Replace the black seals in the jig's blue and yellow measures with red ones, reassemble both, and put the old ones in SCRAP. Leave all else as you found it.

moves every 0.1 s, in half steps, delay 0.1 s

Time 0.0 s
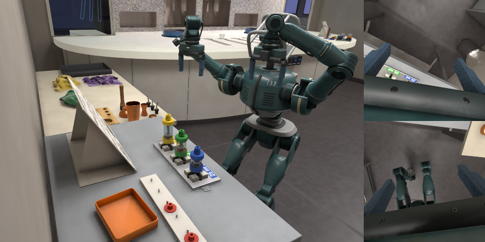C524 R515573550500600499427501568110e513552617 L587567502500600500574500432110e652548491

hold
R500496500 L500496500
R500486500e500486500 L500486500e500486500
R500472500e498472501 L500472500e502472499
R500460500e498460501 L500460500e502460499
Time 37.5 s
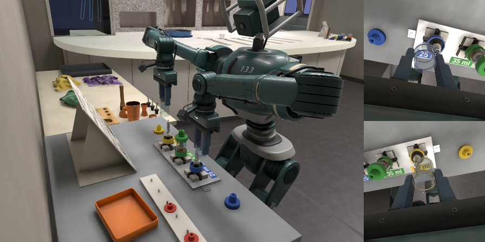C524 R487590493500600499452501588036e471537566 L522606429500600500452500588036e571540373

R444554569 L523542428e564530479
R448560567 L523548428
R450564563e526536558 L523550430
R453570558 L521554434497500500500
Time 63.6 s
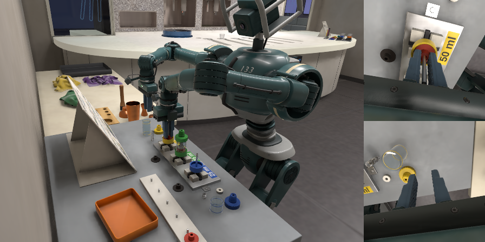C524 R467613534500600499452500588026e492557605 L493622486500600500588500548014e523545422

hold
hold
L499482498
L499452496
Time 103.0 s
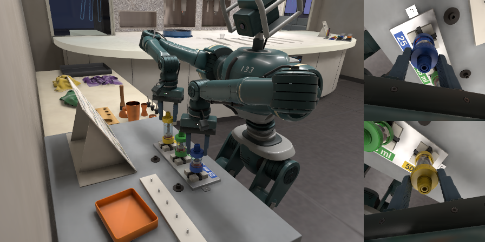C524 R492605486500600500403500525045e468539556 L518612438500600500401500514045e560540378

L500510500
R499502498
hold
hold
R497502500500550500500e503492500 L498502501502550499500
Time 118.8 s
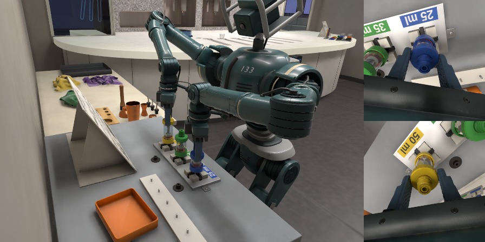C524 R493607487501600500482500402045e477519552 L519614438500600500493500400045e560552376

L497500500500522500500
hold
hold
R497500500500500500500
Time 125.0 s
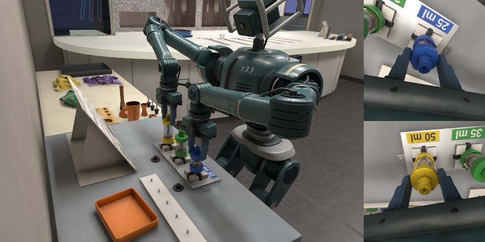C524 R493607487501600500551499414045e474524554 L519615438500600500561500421045e560551376

R493502498500618503500e518470487 L497500500500618500500e500502500
R494502499501616502500 L497500500501616502500
R497502500500582500500 L498500501501582502500
R497500500501538502500 L502500499499536498500
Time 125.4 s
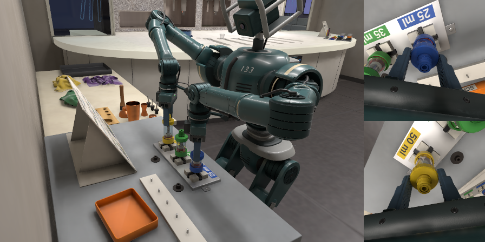C524 R492607487500600500471500404045e477518552 L518615438500600500481500402045e560552376

R500500497
R500500497
R500500500500500500500
hold
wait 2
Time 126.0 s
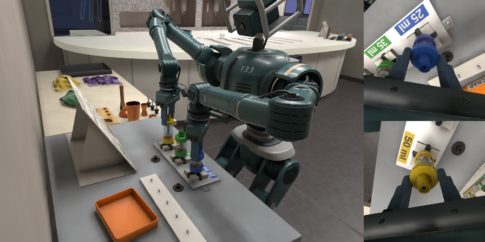C524 R492607487500600500456500410045e478517551 L519615438500600500467500406045e560553376

R500500500500500500514 L500500500500502500515
L500500500500502500514
hold
hold
hold
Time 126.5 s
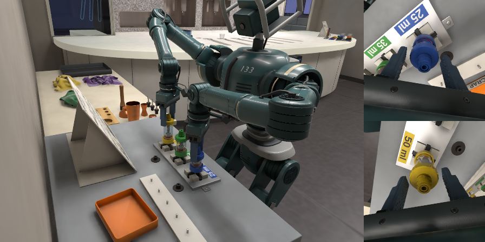C524 R492607487500600500456500410059e478517551 L519615438500600500466500406059e560553376

R500488500 L500482500
R498468501 L500456500
R494452512 L499432498500498500500
R490444530500500500540 L498424497500496500500
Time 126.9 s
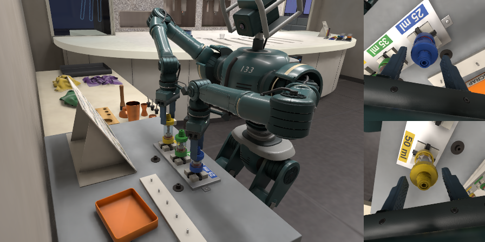C524 R492604487500600500455500410059e479516553 L519610438500600500466500406059e560551376

R483444548499502498540 L491442492500480500500
R477450560502502499537 L485472486500460500467
R473460568502500499500 L476510478500438500500e504496499
R473466570e515536586 L467544470499418498500e500508497
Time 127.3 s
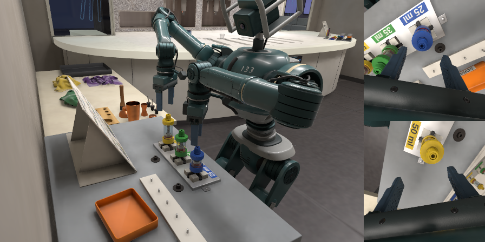C524 R489592496500600500455500411081e483516567 L517598436500600500481500402055e562545376

R471470574e515548586 L463568468500408500500e496522498
R471474574e517552580 L463582468500408500500
R471478574e516562575 L466590468500410500500
R471482574e520562567 L469592468498416501500
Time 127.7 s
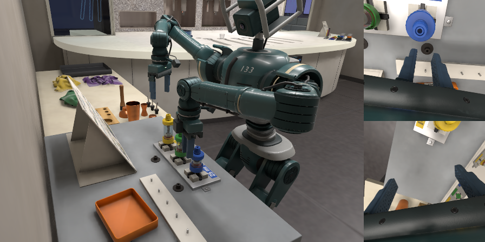C524 R483586511501600499455500411100e486525586 L510611430500600500543500410026e561549376

R474488565 L475582476498432501500
R478490551 L484568485500454500500
R487494530 L491542492500476500500
R494498512 L496518495498490501500
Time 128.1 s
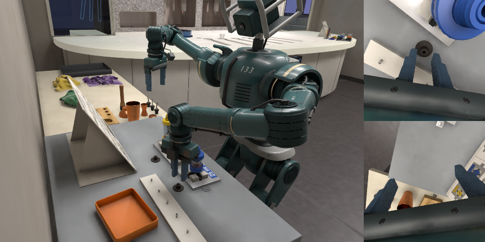C524 R477583525501600499455500410100e491537598 L504628424501600500581500442026e558557376

hold
R500500500
L500500500
L500506500
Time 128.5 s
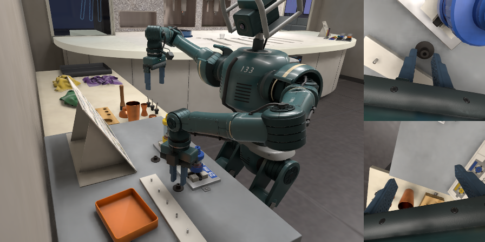C524 R477583526500600500455500411100e491538599 L504631424500600500584500445026e558559376

L502516499
L502522499
L499520498
L500512500
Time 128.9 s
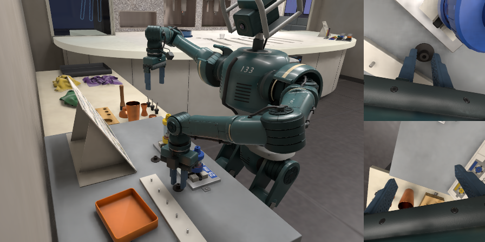C524 R477583526500600500455500411100e491538599 L504634424500600500584500445026e558560376

hold
hold
L500500500500500500482
hold
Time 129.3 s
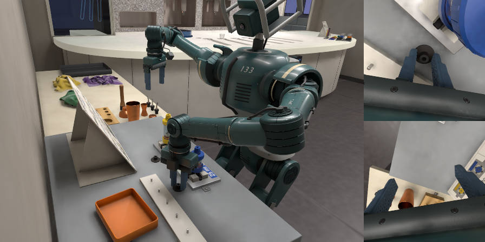C524 R477583526500600500455500411100e491538599 L504635424500600500584500445026e558561376

hold
hold
hold
hold
L495480496
